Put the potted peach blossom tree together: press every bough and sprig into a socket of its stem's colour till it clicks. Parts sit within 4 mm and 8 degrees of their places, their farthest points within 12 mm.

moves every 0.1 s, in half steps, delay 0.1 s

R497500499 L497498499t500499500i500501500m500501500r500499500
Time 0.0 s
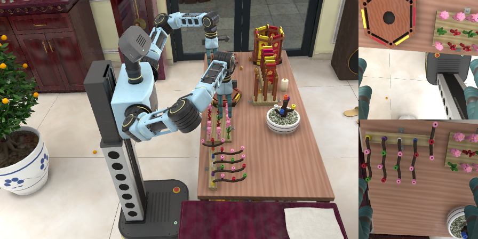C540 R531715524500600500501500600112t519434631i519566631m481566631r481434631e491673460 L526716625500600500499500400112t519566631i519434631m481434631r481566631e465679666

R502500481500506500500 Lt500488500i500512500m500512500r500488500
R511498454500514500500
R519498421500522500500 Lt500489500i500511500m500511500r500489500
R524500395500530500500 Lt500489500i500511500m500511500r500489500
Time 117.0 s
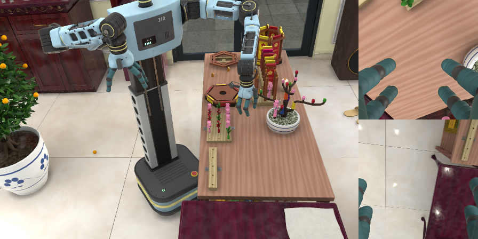C540 R441657491500600500600500504112t519434631i519566631m481566631r481434631e375623524 L559742547506600494563501578051t519534631i519467631m481467631r481533631e570654619

L419570522493546495500
L429578519492544493500
L441582516494540492500
L457584512495532494500e481540471
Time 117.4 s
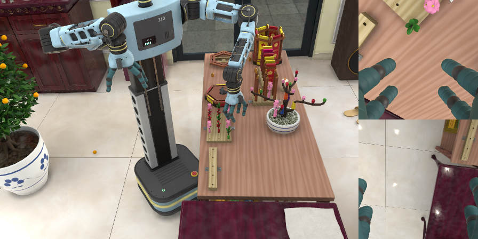C540 R441656491500600500600500504112t519434631i519566631m481566631r481434631e375623524 L547753550508599488580501560051t519534631i519467631m481467631r481533631e569658617

L470576508496524495500e482534473
L483564506
L492546506
hold
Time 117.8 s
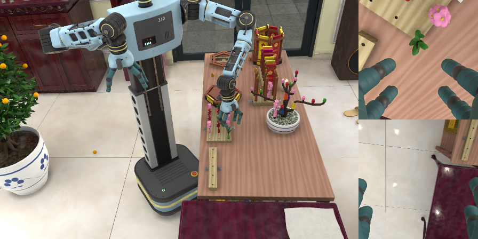C540 R441657491500600500600500504112t519434631i519566631m481566631r481434631e375623524 L542765551509599486587499549051t519534631i519467631m481467631r481533631e566664613

hold
hold
hold
hold
L501522502t500495500i500505500m500505500r500495500
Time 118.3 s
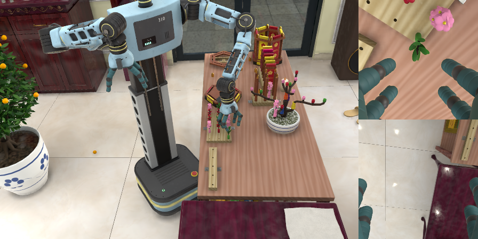C540 R441656491500600500600500504112t519434631i519566631m481566631r481434631e375623524 L542768551509598485587500549051t519534631i519467631m481467631r481533631e566666612

L501546502498502501500
L499572503t500495500i500505500m500505500r500495500
L499582503t500494500i500506500m500505500r500495500
L499582503t500495500i500506500m500505500r500495500
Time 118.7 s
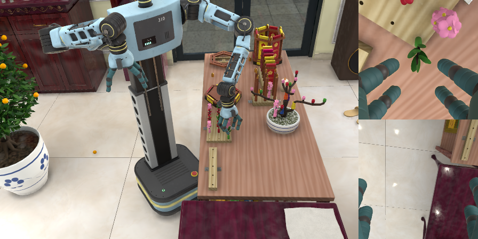C540 R441656491500600500600500504112t519434631i519566631m481566631r481434631e375623524 L542775551508598485588500548041t519529631i519471631m481471631r481528631e564669611

L499572503t500494500i500506500m500505500r500494500
L499556503t500494500i500506500m500505500r500494500
L499538503t500494500i500506500m500505500r500494500
L499522503t500494500i500506500m500505500r500494500
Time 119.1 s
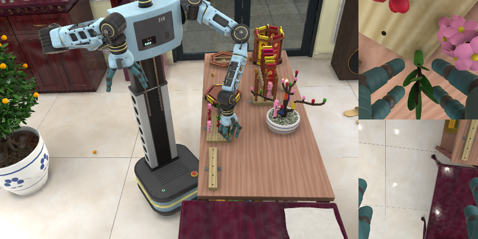C540 R441656491500600500600500504112t519434631i519566631m481566631r481434631e375623524 L542787551508598485588500548025t519520631i519479631m481477631r481521631e559678608

Lt500494500i500506500m500505500r500494500
Lt500494500i500506500m500505500r500494500
Lt500494500i500506500m500505500r500494500
Lt500494500i500506500m500505500r500494500
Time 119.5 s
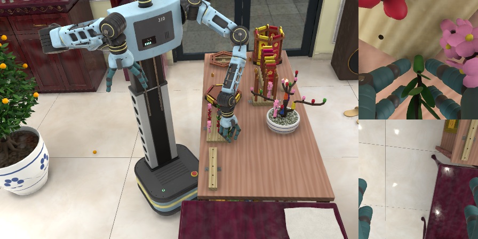C540 R441656491500600500600500504112t519434631i519566631m481566631r481434631e375623524 L542789551508598484588500548012t519513631i519486631m481483631r481515631e558679608

Lt500494500i500506500m500505500r500494500
Lt500499500i500501500m500505500r500494500
Lt500500499i500501499m500505500r500494500
Lm500505500r500494500
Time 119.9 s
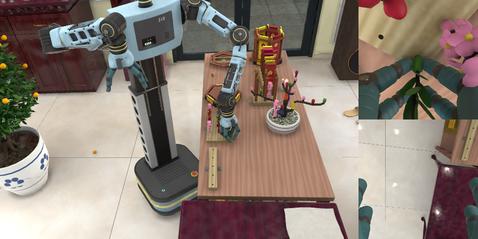C540 R441656491500600500600500504112t519434631i519566631m481566631r481434631e375623524 L542789551508598484588500548009t519512632i519487632m481488631r481509631e558679608

Lm500505500
Lm500505500
Li500503499m500501499r500498499
L501486502t500493497i500511496m500509496r500490495e502488495
L501462502t500488495i500518492m500516491r500483490
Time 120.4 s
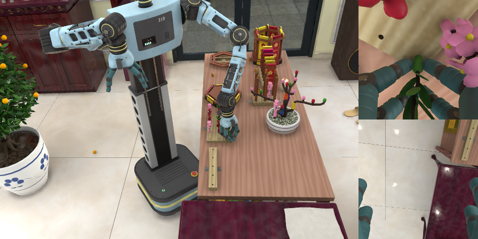C540 R441657491500600500600500504112t519434631i519566631m481566631r481434631e375623524 L542789551508598484588500548010t519512631i519487632m481492632r481506632e558679608

L501432502t500485493i500522489m500520488r500479487
L499402503m500520489r500480488
L505380506500496500500t500487494
L518368514503490501500m500519490e544420539
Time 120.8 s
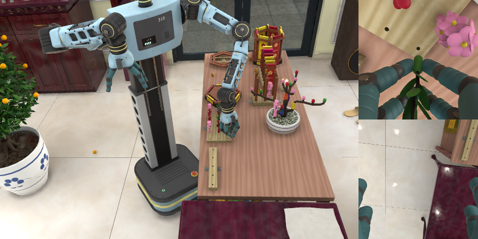C540 R441657491500600500600500504112t519434631i519566631m481566631r481434631e375623524 L542780551508598484588500548005t519510630i519489631m481493630r481503630e562673610

L537368522503482501500
L559374534503476501500
L577386543501472502500
L592396551501472502500
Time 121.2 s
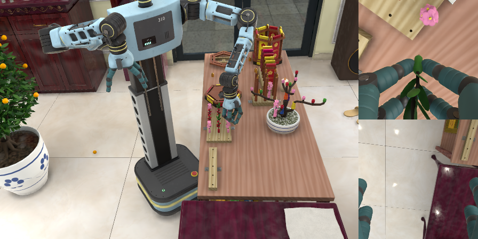C540 R441657491500600500600500504112t519434631i519566631m481566631r481434631e375623524 L547759554510598485584500555004t519510630i519489631m481493630r481503630e569661618

L601406555501472502500
L607414559503470501500
L610420562503470501500
L613424563503470501500
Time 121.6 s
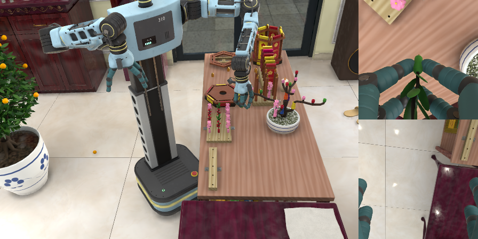C540 R441656491500600500600500504112t519434631i519566631m481566631r481434631e375623524 L562744562511599487574501567004t519510630i519489631m481493630r481503630e573653634

L616428564502470499500e498480583
L616432564502470499500e495484576
L617436565502470499500e490490565
L619440566502470499500e488494557
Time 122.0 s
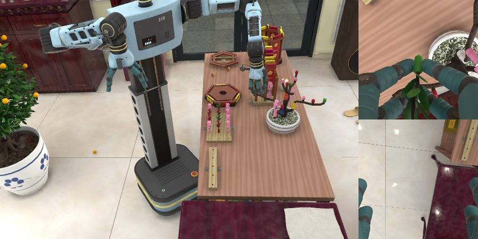C540 R441656491500600500600500504112t519434631i519566631m481566631r481434631e375623524 L581732571512599490562501578004t519510630i519489631m481493630r481503630e573650649

L621442565499470498500e490496547
L621446565499470498500
L622452567499470498500
L625460568501472497500
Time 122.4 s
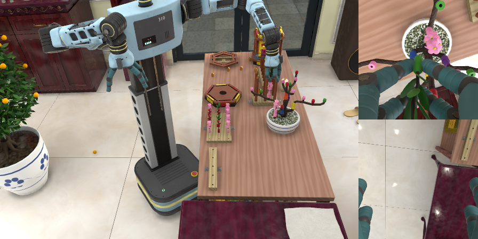C540 R441656491500600500600500504112t519434631i519566631m481566631r481434631e375623524 L600723582514599492548501588004t519510630i519489631m481493630r481503630e572649658

L622480567501472497500
L616506564501474497500
L594538552501478497500
L564564535501484497500
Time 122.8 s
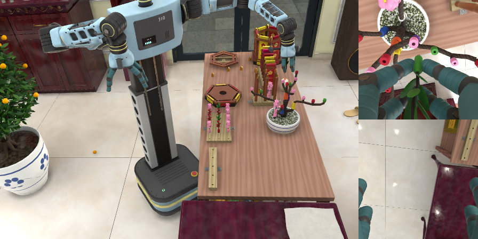C540 R441656491500600500600500504112t519434631i519566631m481566631r481434631e375623524 L620719592515599494534501594004t519510630i519489631m481493630r481503630e571649659

L534574519
L512568507e507508474
L502552504e504504480
hold
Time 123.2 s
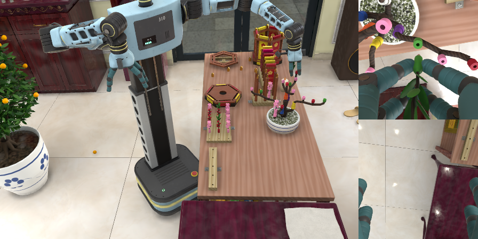C540 R442656491500600500600500504112t519434631i519566631m481566631r481434631e375623524 L629730597516599495528500596004t519510630i519489631m481493630r481503630e572651654

L496512502499500498500
hold
hold
hold
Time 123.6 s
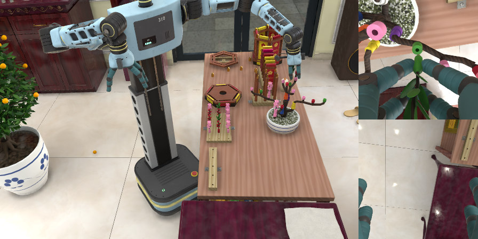C540 R441656491500600500600500504112t519434631i519566631m481566631r481434631e375623524 L629733597516599495528500596004t519510630i519489631m481493630r481503630e572651654

hold
hold
hold
L494496501
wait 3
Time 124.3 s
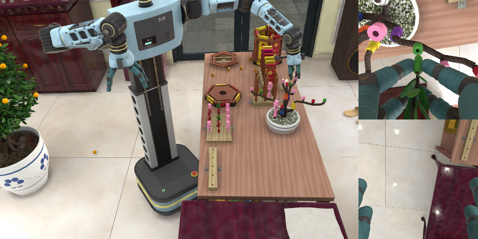C540 R441656491500600500600500504112t519434631i519566631m481566631r481434631e375623524 L628733597517598495528500596004t519510630i519489631m481493630r481503630e572651654

hold
L498506501498500501500
L498512501496500500500
L498518501
L498522501
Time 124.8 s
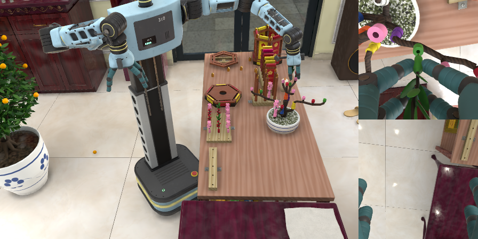C540 R441656491500600500600500504112t519434631i519566631m481566631r481434631e375623524 L628734597516599494528501596004t519510630i519489631m481493630r481503630e572651654

L498532501498500501500
L498538501
L498530501
hold
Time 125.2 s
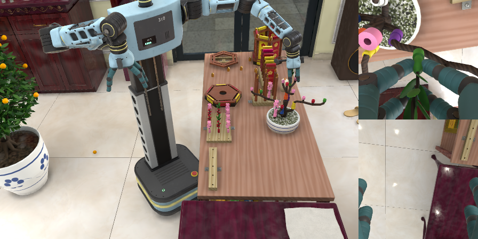C540 R441656491500600500600500504112t519434631i519566631m481566631r481434631e375623524 L628739597516598493528502596004t519510630i519489631m481493630r481503630e573653653

L498514501
L498512501
L498502501
L496492502
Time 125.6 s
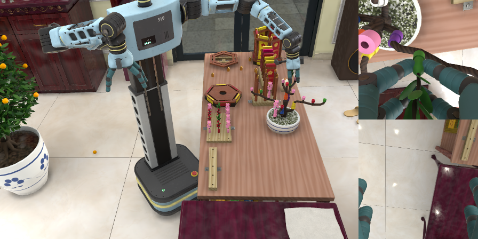C540 R441656491500600500600500504112t519434631i519566631m481566631r481434631e375623524 L628739596516598493528503596005t518511630i519490630m481493630r481503630e573653652

L496492502
L496492502
hold
L496494502
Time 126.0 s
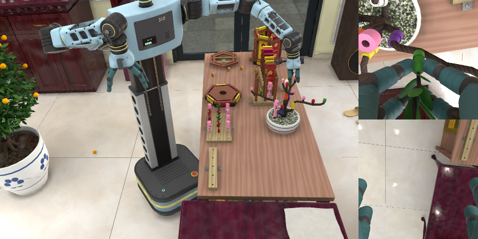C540 R442656491500600500600500504112t519434631i519566631m481566631r481434631e375623524 L628739597516599493528502596006t519511630i519489631m481493630r481503630e573653653

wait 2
Lt500490496i500516493m500515493r500485492
Lt500497499i500505498m500505498r500495498
Lt500501500i500499500m500499500r500501500
Lt500503500i500497500m500497500r500503500
Lt500505500i500495500m500495500r500505500
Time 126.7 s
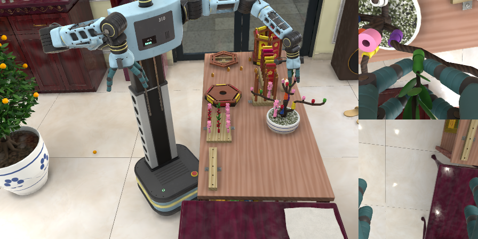C540 R442656491500600500600500504112t519434631i519566631m481566631r481434631e375623524 L628739597516598493528503596009t519512631i519487631m481491631r481505631e573653653

Lt500518500i500483499m500483500r500521500
Lt500520500i500480500m500478500r500526500
Lt500515500i500484500m500481500
Li500492500m500488500
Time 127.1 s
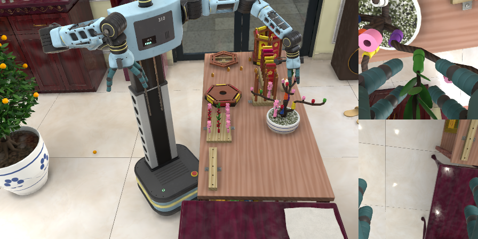C540 R441656491500600500600500504112t519434631i519566631m481566631r481434631e375623524 L628738597516598493528503596046t519531631i519470631m481473631r481527631e573653653

Lr500506500
L498494501
L496474502
L496448502
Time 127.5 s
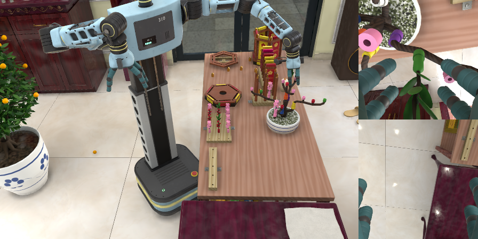C540 R441656491500600500600500504112t519434631i519566631m481566631r481434631e375623524 L628738597516598493528503596049t519533631i519467631m481468631r481532631e573653653

L496416502
L494394501500498500500
L473386495499492503500
L445396487500486504500
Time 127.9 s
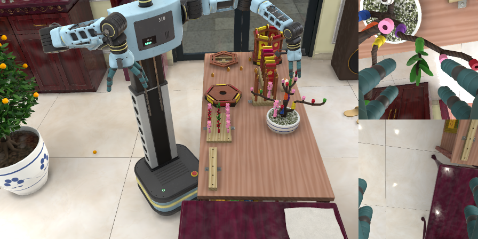C540 R441656491500600500600500504112t519434631i519566631m481566631r481434631e375623524 L628725596516598493527503596049t519533631i519467631m481467631r481533631e572651657

L410432480498478505500
L384470472498472505500
L369506469499468507500
L363528467497466508500
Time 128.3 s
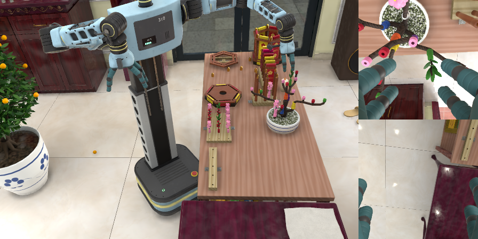C540 R441656491500600500600500504112t519434631i519566631m481566631r481434631e375623524 L614715593515599493515504599049t519533631i519467631m481467631r481533631e570650663

L363542465498466510500
L363550465498466510500
Re502500499 L363554467498466510500e509496473
L364558469498466510500
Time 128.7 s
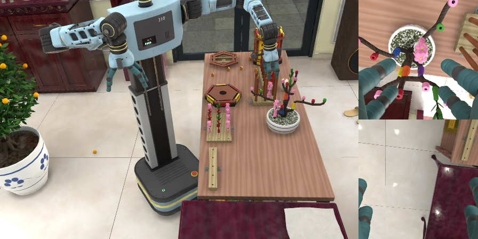C540 R441656491500600500600500504112t519434631i519566631m481566631r481434631e375623524 L593721587512599495496505600049t519533631i519467631m481467631r481533631e570651663

L367560469497466508500
L367564469499466507500
L367566469500466509500
L369566469500468509500
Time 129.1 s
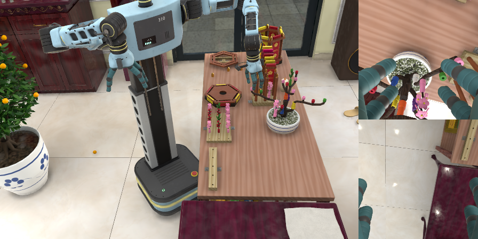C540 R441656491500600500600500504112t519434631i519566631m481566631r481434631e375623524 L572731582510599497477505597049t519533631i519467631m481467631r481533631e572650657

L370566470498468510500e510510411
L370568470497466508500e503520403
L371568472499466507500e498526396
L372570471499466507500e490534389
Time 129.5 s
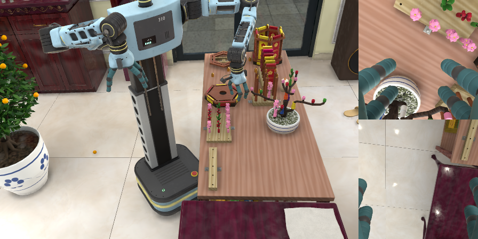C540 R441656491500600500600500504112t519434631i519566631m481566631r481434631e375623524 L550743575506600498457504590049t519533631i519467631m481467631r481533631e574653639

L372572471500466509500e481544389
L374574470500466509500
L377576471501468506500
L382576473501468506500
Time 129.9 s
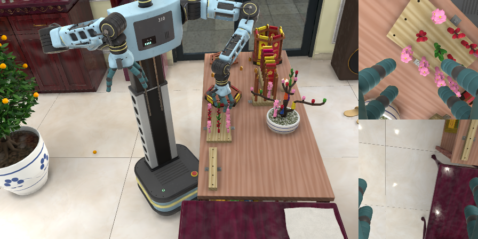C540 R441656491500600500600500504112t519434631i519566631m481566631r481434631e375623524 L532753571503600499443502582049t519533631i519467631m481467631r481533631e572658626

L397572477500474504500
L415568481498480505500
L438560488
L458550492499492503500
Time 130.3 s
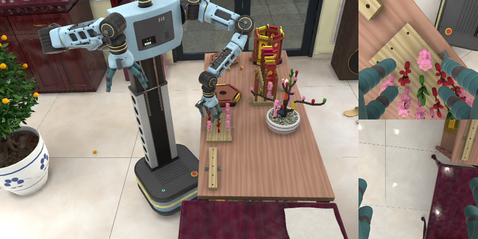C540 R441657491500600500600500504112t519434631i519566631m481566631r481434631e375623524 L515766566501600500432500573049t519533631i519467631m481467631r481533631e563671610

L477532498
hold
hold
L499502503
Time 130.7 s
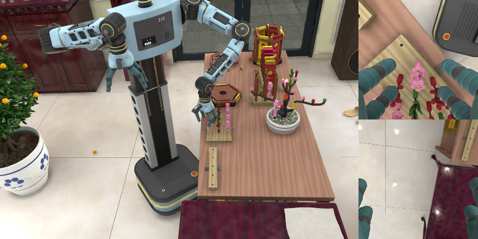C540 R441657491500600500600500504112t519434631i519566631m481566631r481434631e375623524 L512770566500600501430500572049t519533631i519467631m481467631r481533631e561674608

hold
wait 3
L504500503
hold
hold
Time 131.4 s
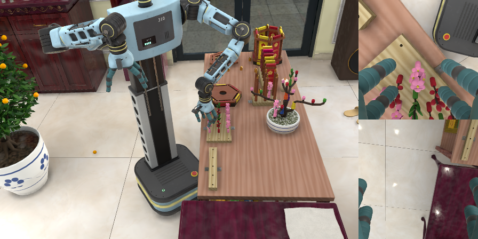C540 R441657491500600500600500504112t519434631i519566631m481566631r481434631e375623524 L513770566500600500430500572049t519533631i519467631m481467631r481533631e561674608

hold
hold
L499520503t500495500i500505500m500505500r500495500e492508493
L499542503498502501500e487516491
L499564503t500495500i500505500m500505500r500495500
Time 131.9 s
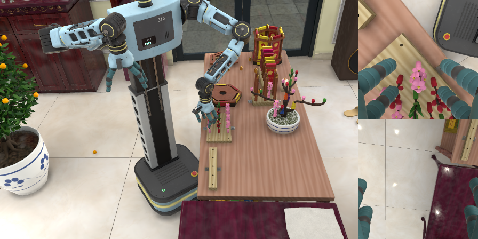C540 R441656491500600500600500504112t519434631i519566631m481566631r481434631e375623524 L513773566500600500430500572044t519530631i519470631m481470631r481530631e560675608

L501574502t500495500i500505500m500505500r500494500
L502572504t500495500i500505500m500505500r500494500
L500564504t500495500i500505500m500505500r500494500
L500550504t500495500i500505500m500505500r500494500
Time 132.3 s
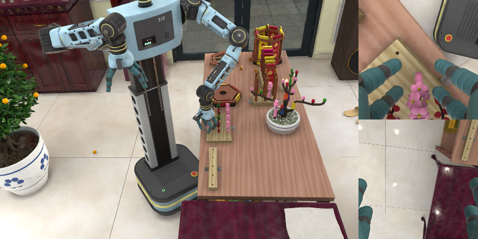C540 R441657491500600500600500504112t519434631i519566631m481566631r481434631e375623524 L513783566500600500431500572034t519525631i519475631m481475631r481525631e557680607

L499536503t500495500i500505500m500505500r500494500
Lt500495500i500505500m500505500r500494500
Lt500495500i500505500m500505500r500494500
L501502502t500495500i500505500m500505500r500494500
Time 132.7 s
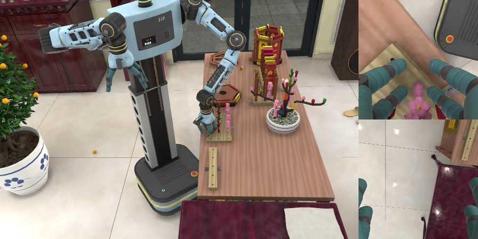C540 R441657491500600500600500504112t519434631i519566631m481566631r481434631e375623524 L513789566500600500431500572021t519518631i519481631m481481631r481517631e554684607

Lt500495500i500505500m500505500r500494500
Lt500495500i500505500m500505500r500494500
Lt500495500i500505500m500505500r500494500
Lt500495500i500505500m500505500r500494500
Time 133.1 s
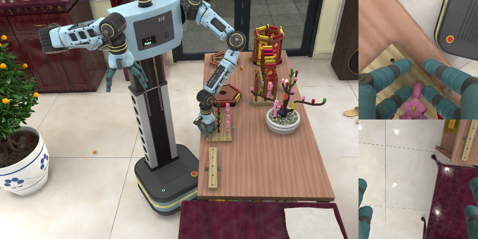C540 R441657491500600500600500504112t519434631i519566631m481566631r481434631e375623524 L513789566500600500431500572010t519512631i519486631m481486631r481511632e554684607

Lt500495500i500505500m500501500r500499500
Lt500495500i500505500r500500499
Lt500495500i500505500m500500499
Li500505500
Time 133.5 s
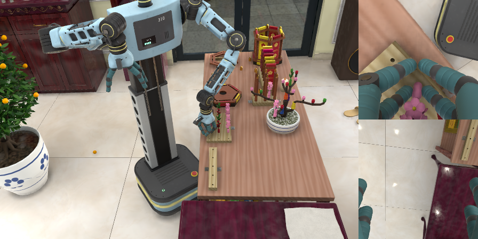C540 R441657491500600500600500504112t519434631i519566631m481566631r481434631e375623524 L513789566500600500431500572000t519506631i519491631m481486632r481512632e554684607

Lt500499499i500503498m500506498r500494498
Lt500495497i500509495m500513496r500487495
Lt500498498i500504497m500507498r500492498
hold
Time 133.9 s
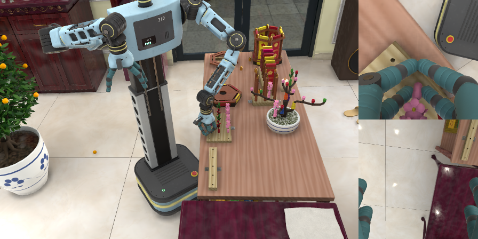C540 R441657491500600500600500504112t519434631i519566631m481566631r481434631e375623524 L513789566500600500431500572000t519505630i519493630m481487631r481510631e554684607

L499496503
L501474502
L501448502e521468501
L506414504e535450507
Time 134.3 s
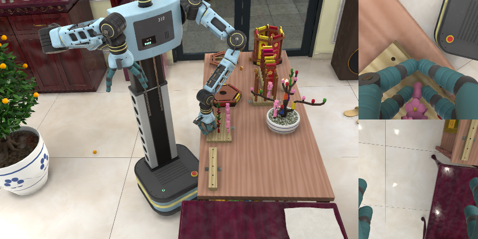C540 R441657491500600500600500504112t519434631i519566631m481566631r481434631e375623524 L513787566500600500431500572000t519506630i519493630m481487631r481510632e555683607

L514390506e545434516
L537376513500504500500e554422534
L558374518500512500500
L579380526502524499500
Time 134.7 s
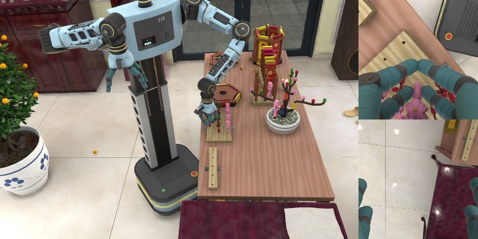C540 R441657491500600500600500504112t519434631i519566631m481566631r481434631e375623524 L518768567500600499432501574000t519506630i519493630m481487631r481510632e564670612

L595388529502534499500
L605396533502542499500
L611402535502546499500
L615408535502548499500
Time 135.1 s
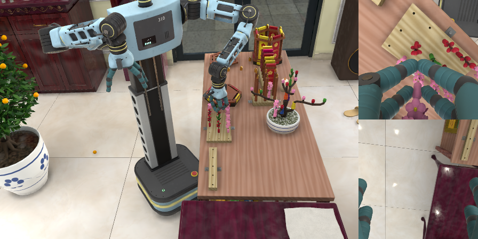C540 R441657491500600500600500504112t519434631i519566631m481566631r481434631e375623524 L531753571500600499446501584000t519506630i519493630m481487631r481510632e570661623

L620412535502548499500
L622416536502550499500
L625418537502550499500
L626422539502548499500
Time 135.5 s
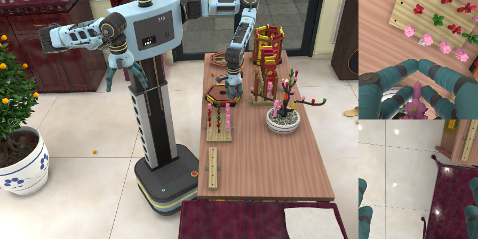C540 R441656491500600500600500504112t519434631i519566631m481566631r481434631e375623524 L550739576500600499470501595000t519506630i519493630m481487631r481510632e574653641

L628424538502548499500
L628426539502548499500
L630428539500548500500
L633434539500548500500
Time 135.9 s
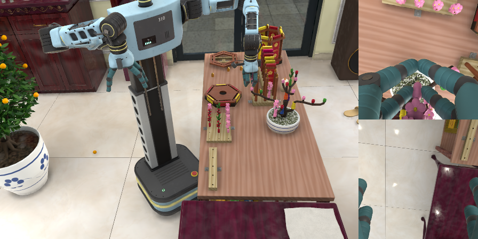C540 R441656491500600500600500504112t519434631i519566631m481566631r481434631e375623524 L571726582500600499497501600000t519506630i519493630m481487631r481510632e572650655

L636440540502548499500
L638450541502542499500
L636466540502532499500
Re502502499 L618494536501520497500e503492487
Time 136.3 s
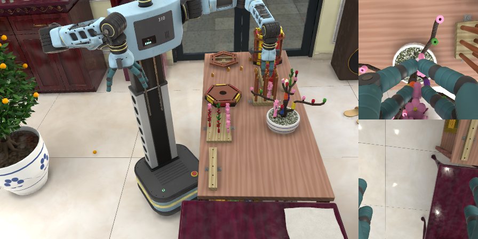C540 R441656491500600500600500504112t519434631i519566631m481566631r481434631e375623524 L593717588499600499521501598000t519506630i519493630m481487631r481510632e571649661

L595522529
L563540520
L535544512t500499499i500503499
L515534508
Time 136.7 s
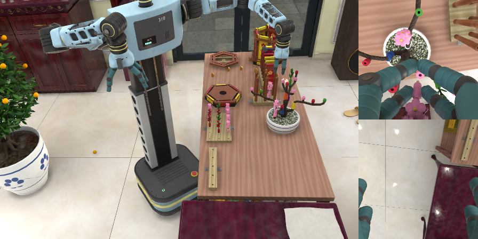C540 R442656491500600500600500504112t519434631i519566631m481566631r481434631e375623524 L607721592499600500527500596000t519506630i519493630m481487631r481510632e571649659

L504518505
Lt500498500
L498500501500500500500
hold
hold
